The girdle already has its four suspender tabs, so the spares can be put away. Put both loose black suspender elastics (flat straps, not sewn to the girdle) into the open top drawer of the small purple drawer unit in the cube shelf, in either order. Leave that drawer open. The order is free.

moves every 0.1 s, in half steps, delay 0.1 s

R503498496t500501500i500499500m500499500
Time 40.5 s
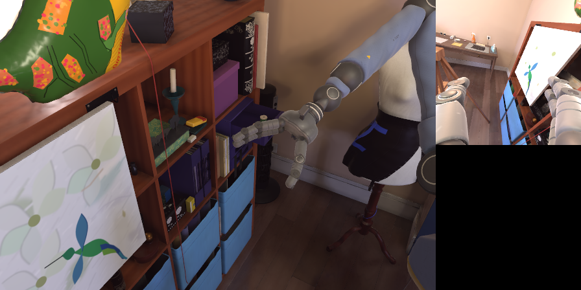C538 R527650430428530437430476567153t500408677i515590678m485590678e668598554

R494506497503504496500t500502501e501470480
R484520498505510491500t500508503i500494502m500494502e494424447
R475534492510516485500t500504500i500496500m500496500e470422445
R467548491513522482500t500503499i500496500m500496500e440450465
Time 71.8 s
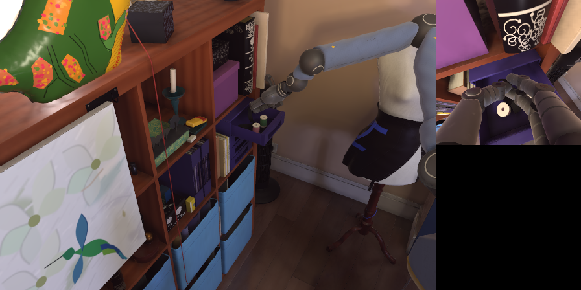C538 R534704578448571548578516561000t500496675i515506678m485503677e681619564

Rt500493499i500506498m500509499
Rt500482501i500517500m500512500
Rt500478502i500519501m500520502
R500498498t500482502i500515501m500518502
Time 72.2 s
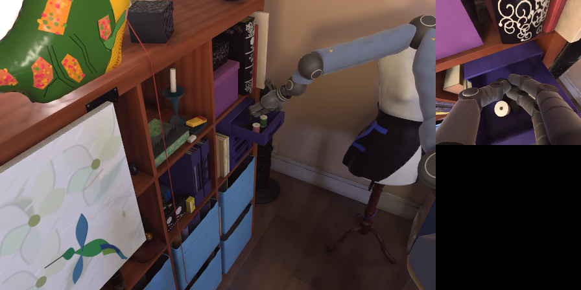C538 R534708578448571547578517560000t500490675i515511677m485509676e681620564

Rt500492501i500506500m500510501
Rt500498500i500501500
Rt500501500
hold
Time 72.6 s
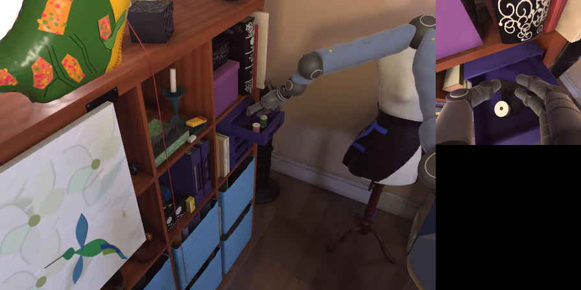C538 R534708578448571547578517560028t500474676i515524678m485525678e681620564

hold
hold
hold
R503494496
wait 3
R512480490504498499500t500496500i500504500m500504500
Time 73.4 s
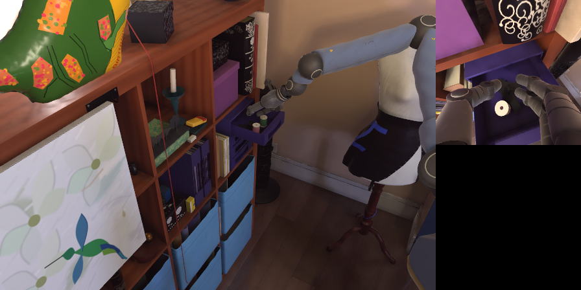C538 R534708578448571547578517560028t500474676i515524678m485525678e681620564

R523460479507494497500t500495500
R535448469508494497500t500493500i500506500m500506500
R540446463507498497500t500496500
R546448462507502495500t500497500i500504500m500504500
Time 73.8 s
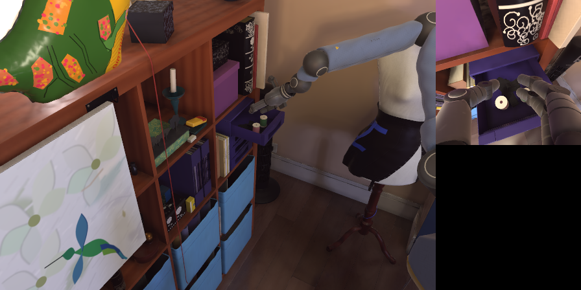C538 R538701574448570548576514563037t500469677i515528678m485529678e685616562

R548450461505504495500t500498500
R554452459503506494500
R554456459503508492500
R550462463503508492500
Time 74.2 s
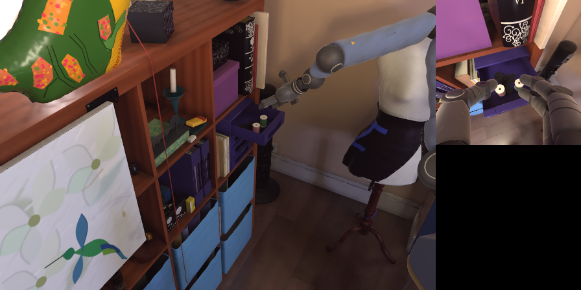C538 R548691567451570552578509562044t500466677i515532678m485532678e690607556

R537470471501508494500e504476484
R521484483e503492494
R507494495
hold
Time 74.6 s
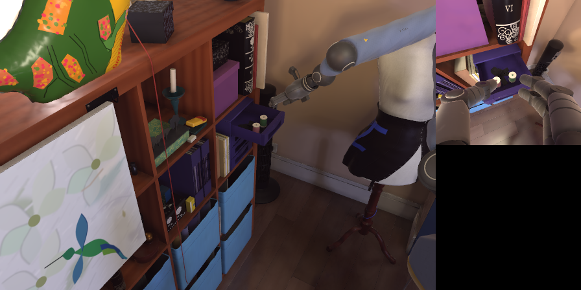C538 R557686561456571555581505558044t500466677i515532678m485533678e692600551

hold
hold
hold
hold
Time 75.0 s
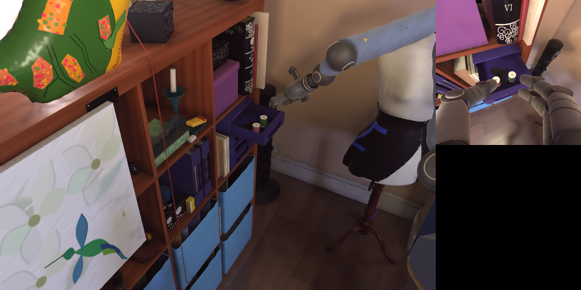C538 R557686561457571555581505558044t500466677i515532678m485533678e692600551

hold
hold
hold
hold
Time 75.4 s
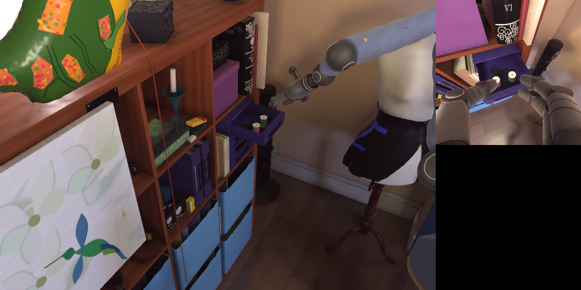C538 R557686561457571555581505558044t500466677i515532678m485533678e692600551

hold
hold
hold
hold
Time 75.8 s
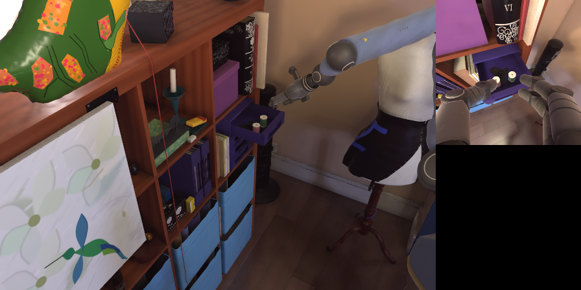C538 R557686561457571555581505558044t500466677i515532678m485533678e692600551

done
